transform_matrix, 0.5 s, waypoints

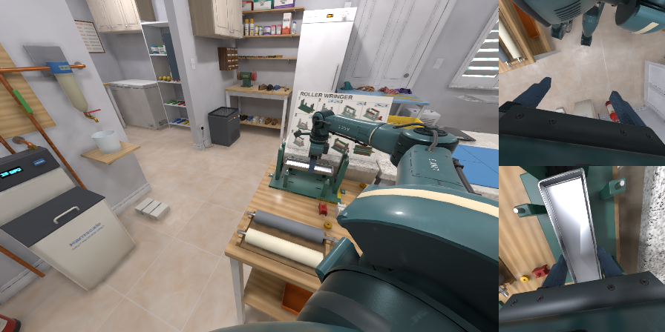R 395 -636 99, 0 -1 -100, 51 -86 0, 55. L 260 124 418, 0 0 -100, 0 100 0, 110. Base. Head -39 34. Camera 98 -55 509, 64 -51 -57, -62 -78 0
right matrix: 0.862 0.506 0.001 0.395 0.506 -0.862 -0.005 -0.636 -0.002 0.005 -1.000 0.099; gripper: 0.055
left matrix: -1.000 0.000 0.000 0.260 0.000 1.000 -0.001 0.124 0.000 -0.001 -1.000 0.418; gripper: 0.110
base: 0.000 0.000 0.000
head: -0.674 0.601

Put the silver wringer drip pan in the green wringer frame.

right matrix: 0.862 0.506 0.004 0.394 0.506 -0.862 -0.005 -0.636 0.000 0.006 -1.000 0.044; gripper: 0.046
